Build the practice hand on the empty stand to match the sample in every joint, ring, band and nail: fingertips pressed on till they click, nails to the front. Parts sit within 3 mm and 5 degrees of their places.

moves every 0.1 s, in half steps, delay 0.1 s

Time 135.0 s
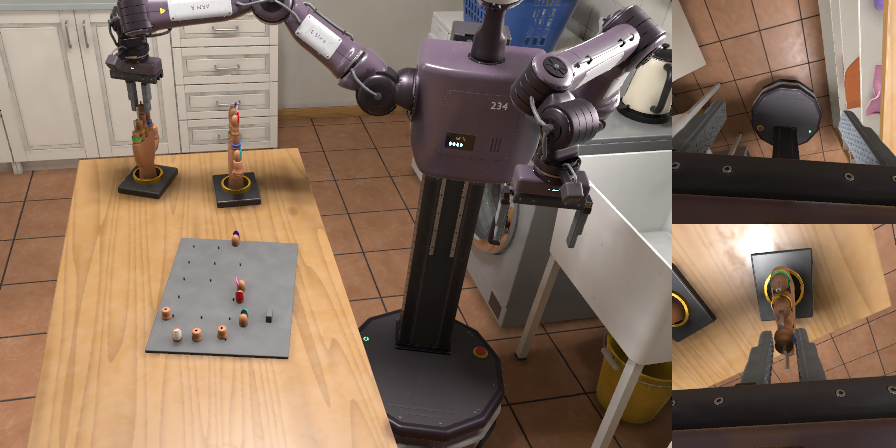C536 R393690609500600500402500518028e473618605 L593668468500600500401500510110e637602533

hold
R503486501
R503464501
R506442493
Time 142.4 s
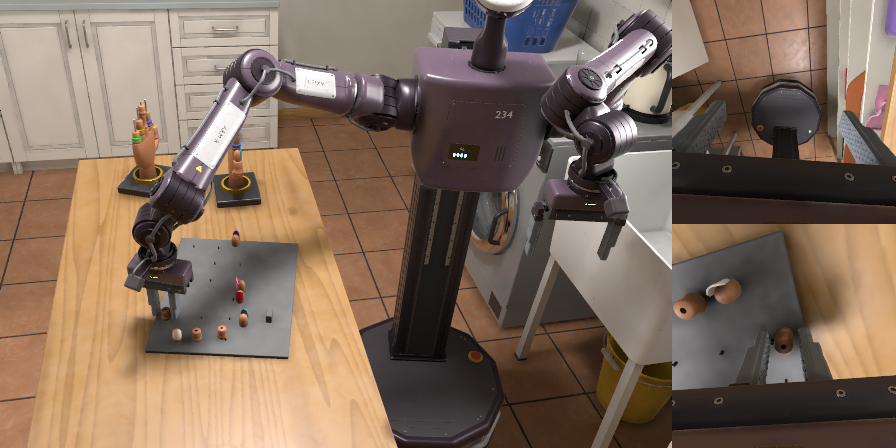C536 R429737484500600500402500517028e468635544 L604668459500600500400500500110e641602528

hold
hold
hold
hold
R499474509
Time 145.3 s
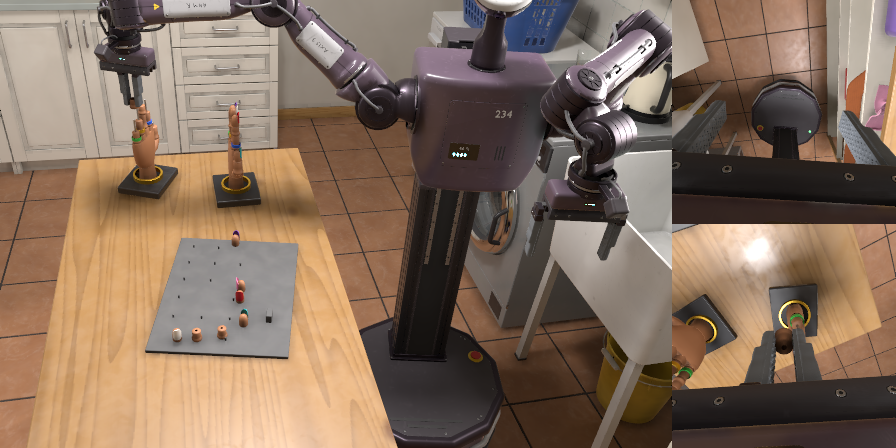C536 R393675596500600500402500517016e474614584 L604668459500600500400500500110e641602528

R494508541
R500508517
R502502506
hold
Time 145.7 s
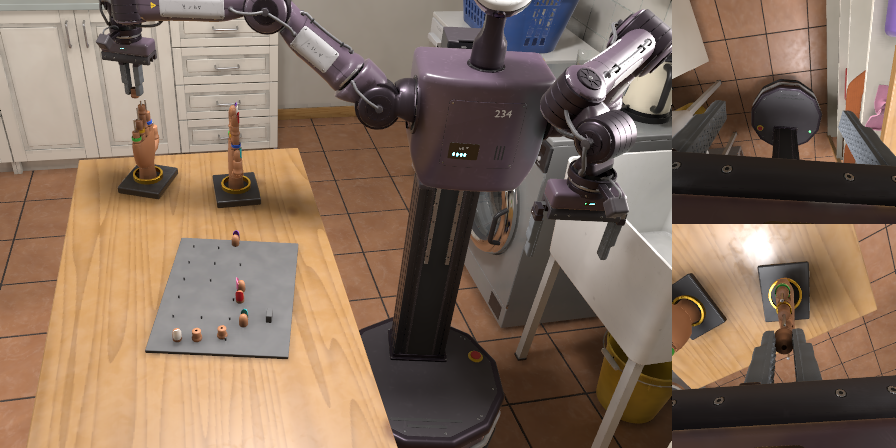C536 R392676603500600500402500518016e472615586 L604668459500600500400500500110e640602528

hold
hold
R503500503
R503508503
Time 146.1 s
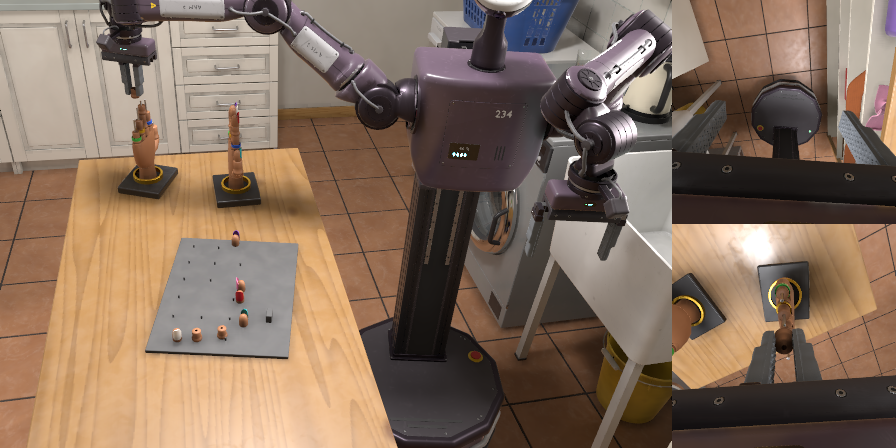C536 R392676603500600500402500518016e472615586 L604668459500600500400500500110e640602528

R503520503
R503526503
R503522503
R503514503
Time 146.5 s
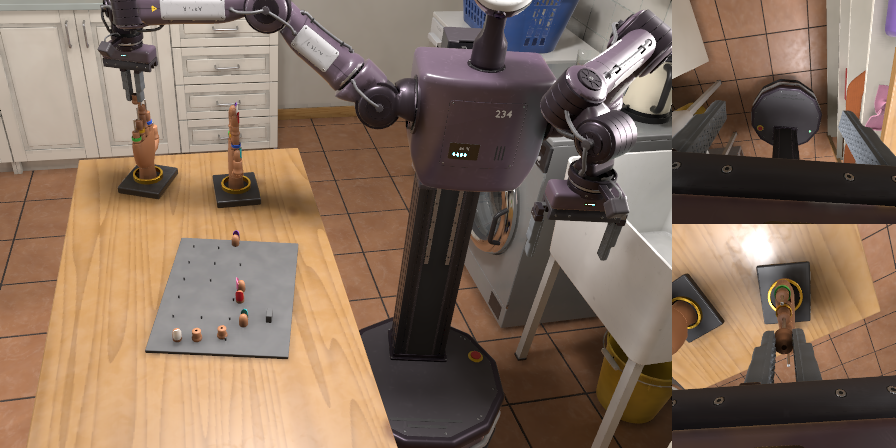C536 R392681603500600500402500518016e472616588 L604668459500600500400500500110e640602528

R503508503
R503506501
R503508501
R503506503
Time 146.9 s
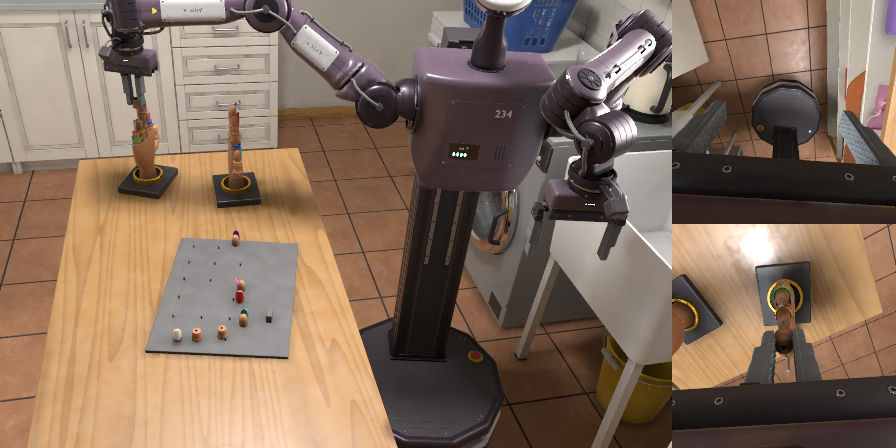C536 R392683603500600500402500518016e472617589 L604668459500600500400500500110e640602528

R503502503
hold
hold
R503508501
R503522501
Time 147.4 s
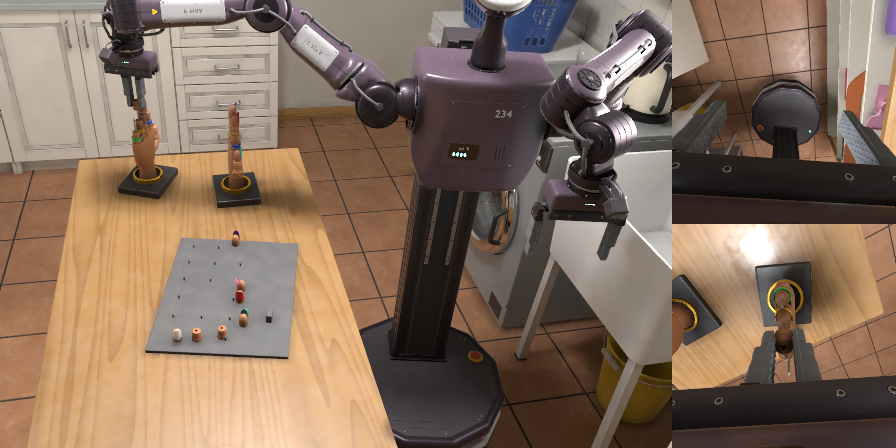C536 R392684604500600500402500518016e472617590 L604668459500600500400500500110e640602528

R503528503
R503526503
R503518503
R503510503
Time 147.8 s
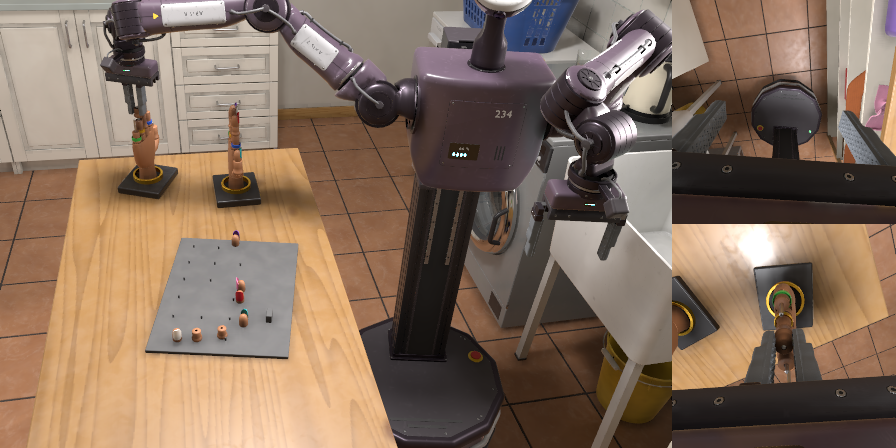C536 R392690603500600500402500518016e472618592 L604668459500600500400500500110e640602528

R503504503
hold
hold
hold
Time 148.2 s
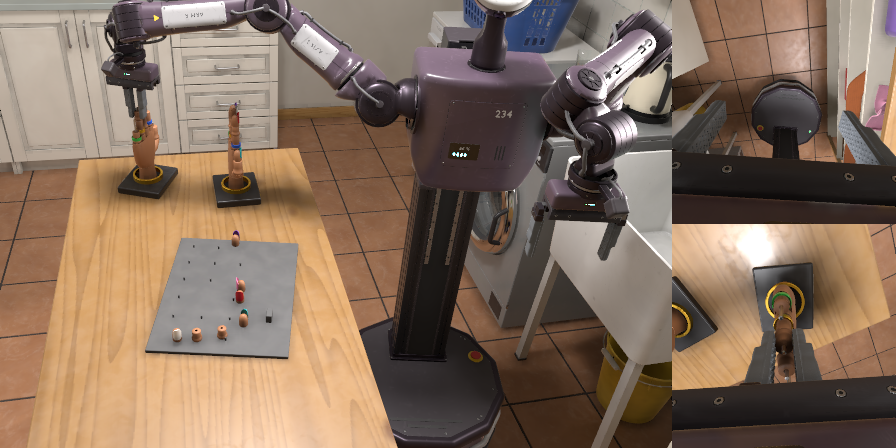C536 R392691603500600500402500518016e472619593 L604668459500600500400500500110e640602528

R503500501500500500512
hold
hold
R503500503
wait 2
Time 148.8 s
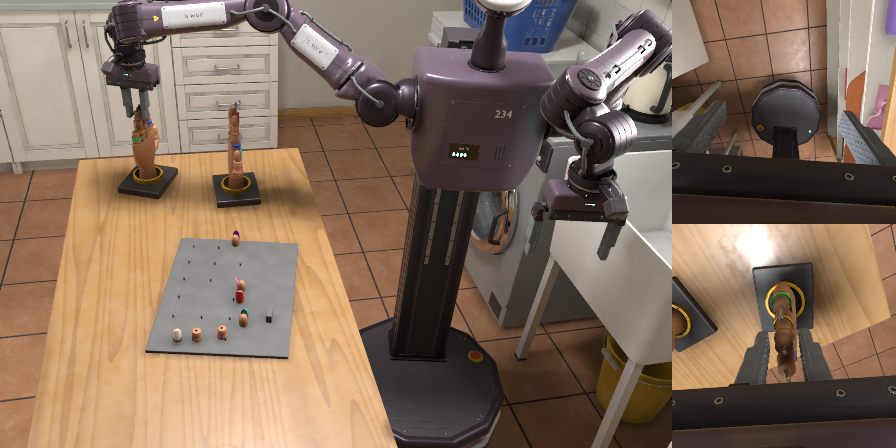C536 R392692604500600500402500518028e472619593 L604668459500600500400500500110e640602528

R503484501
R503462501
R503442492
R507432474
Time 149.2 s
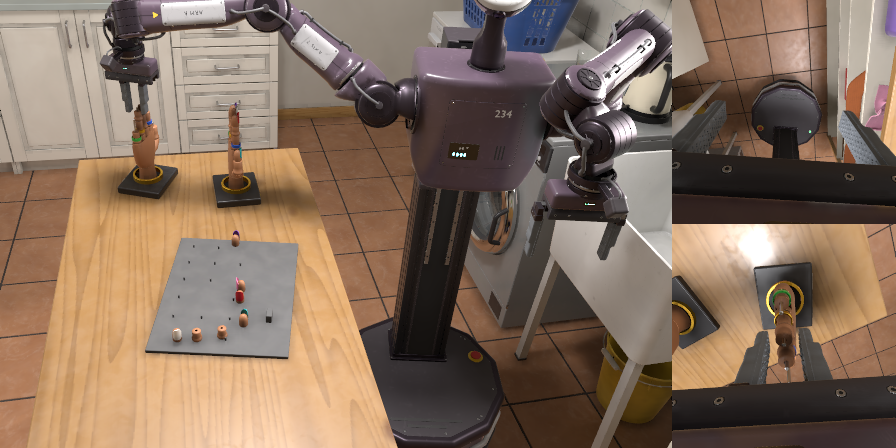C536 R392686603500600500402500518028e472618591 L604668459500600500400500500110e640602528

R512444446
R515468417
R518490401
R524506399e513484482
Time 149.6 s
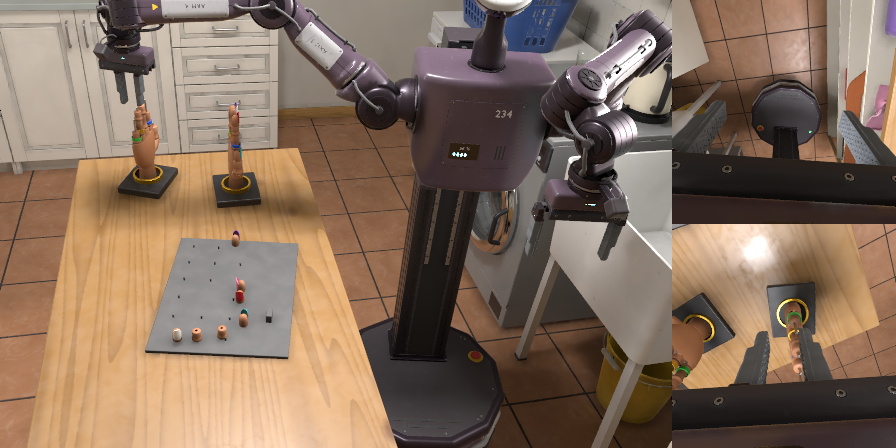C536 R394676589500600500402500518028e474613584 L604668459500600500400500500110e640602528

R526514400e511486489
R531516401
R533514402
R536516403
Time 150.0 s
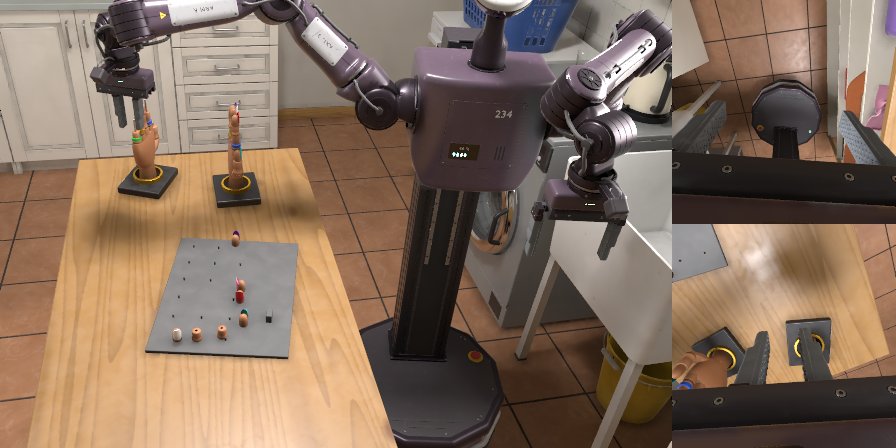C536 R399680566500600500402500518028e477609582 L604668459500600500400500500110e641602528

R538518404
R541520405
R543520406
R547524409
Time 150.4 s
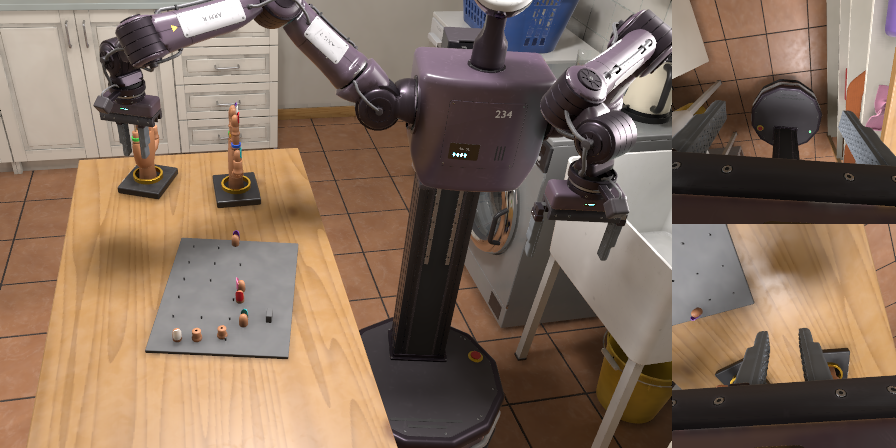C536 R408685541500600500402500518028e476610579 L604668459500600500400500500110e641602528

R549528411
R550530412
R552534416
R554538417
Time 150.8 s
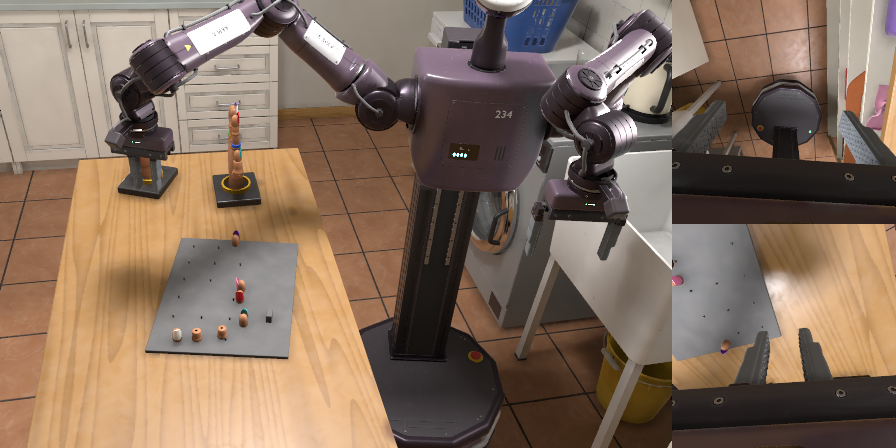C536 R417691523500600500402500518028e474612576 L604668459500600500400500500110e641602528

R556540421
R557542425e491518459
R560544426e493518453
R561544425e494520451
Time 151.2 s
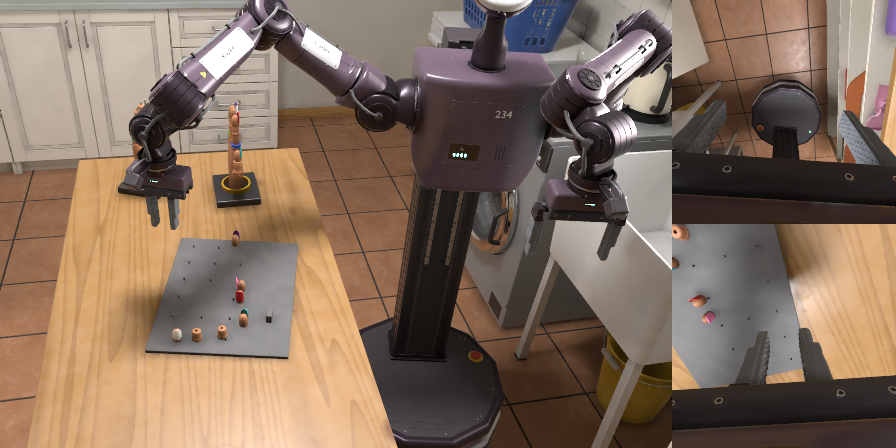C536 R429701505500600500402500518028e472616569 L604668459500600500400500500110e641602528

R562544427
R565544430
R567546434
R568546436
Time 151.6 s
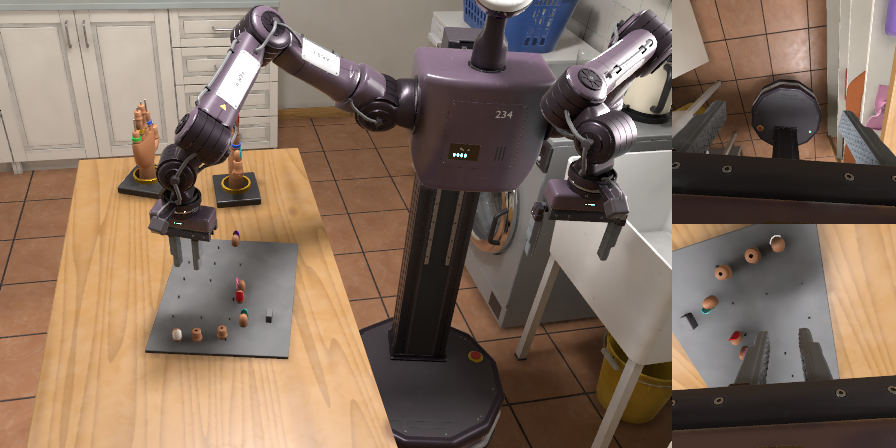C536 R443711488500600500402500518028e471620558 L604668459500600500400500500110e641602528

R565548441
R559548447
R547544461
R528536479
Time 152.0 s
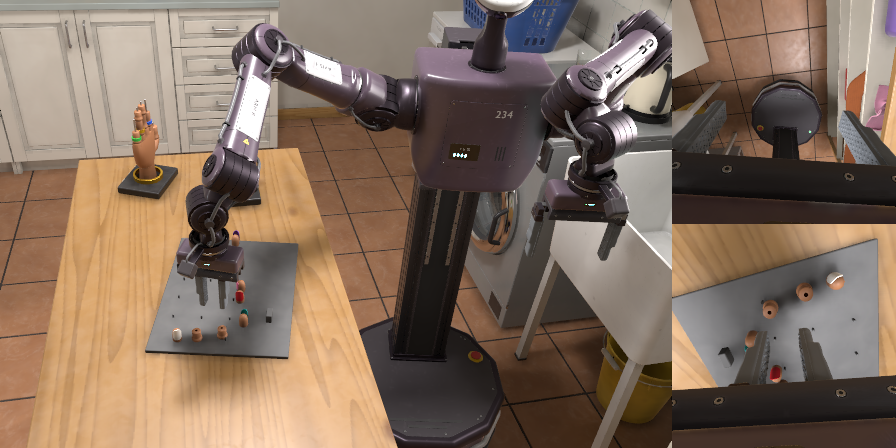C536 R456722475500600500402500518028e473624546 L604668459500600500400500500110e641602528

R514524492
hold
hold
L503500503
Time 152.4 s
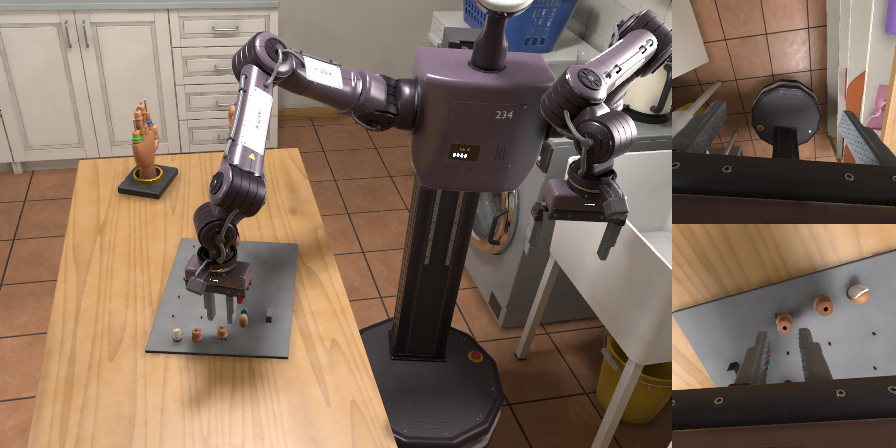C536 R459727473500600500402500518028e473627543 L604668459500600500400500500110e641602528

hold
R501506502
R501524502
R501536502
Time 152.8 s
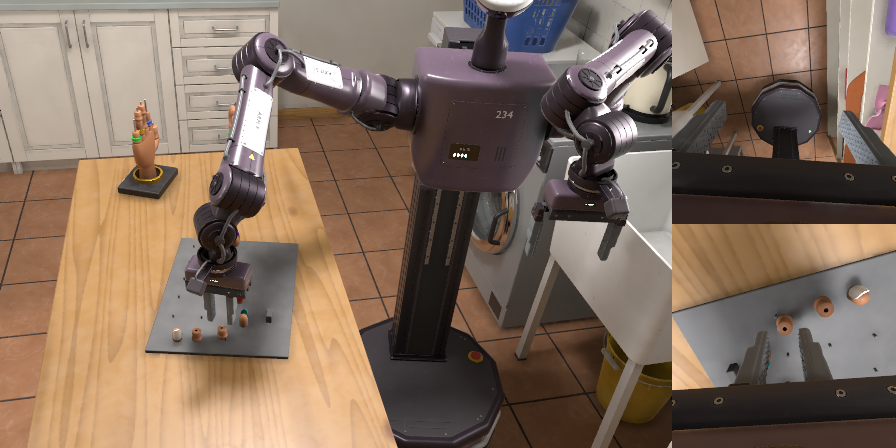C536 R459728473500600500402500518028e473627543 L604668459500600500400500500110e641602528

R501536504
R501528504
R501518504
R503506503
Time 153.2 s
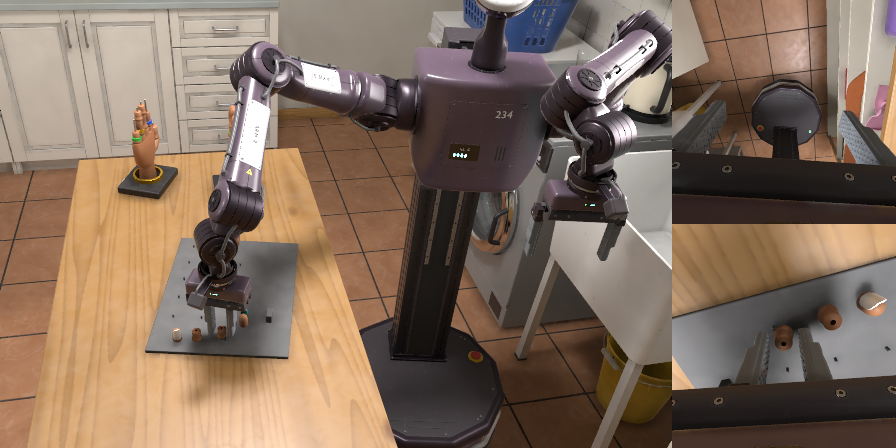C536 R458736473500600500402500518028e473631541 L604668459500600500400500500110e641602528

R503500503
hold
R501498504501500502472
hold
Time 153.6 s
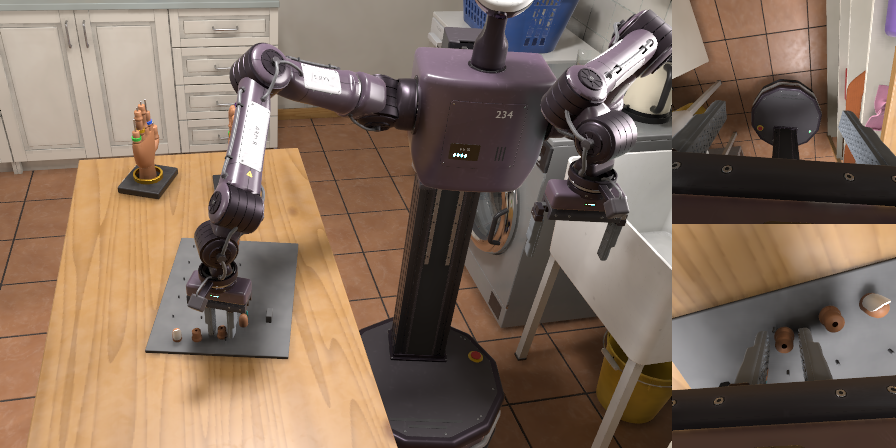C536 R459737473500600500402500518028e472631540 L604668459500600500400500500110e641602528

hold
hold
hold
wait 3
R501472504
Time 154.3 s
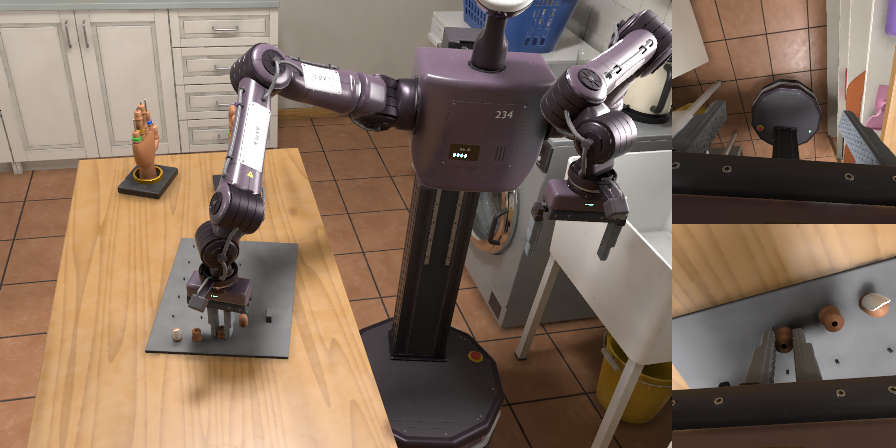C536 R459737473499600500402499517016e473631540 L604668459500600500400500500110e641602528

R495448508
R474434527
R453432550
R440444566e489480549
